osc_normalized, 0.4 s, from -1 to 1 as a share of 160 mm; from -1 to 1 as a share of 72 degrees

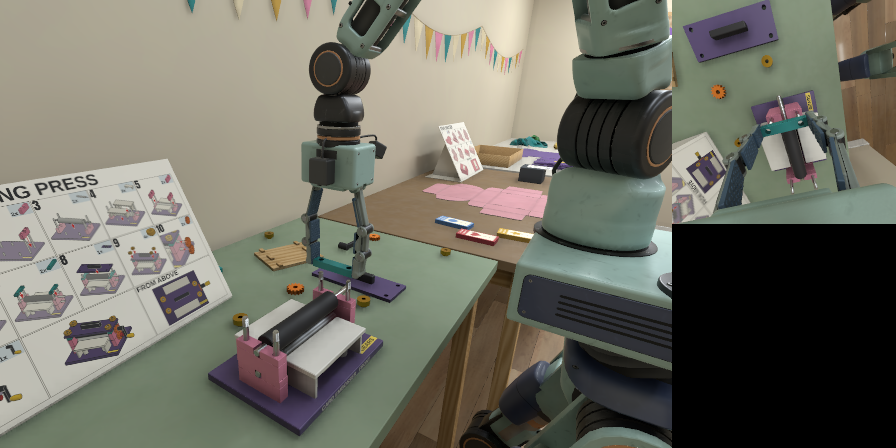R 361 163 948, -1 1 -100, -100 -1 1, 75. Base. Camera 43 638 1203, 53 -79 -33, -83 -56 3

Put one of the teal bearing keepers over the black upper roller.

[0.009, -0.010, -0.082, 0.000, 0.000, 0.000, 0.05, 0.000, 0.000, 0.000]
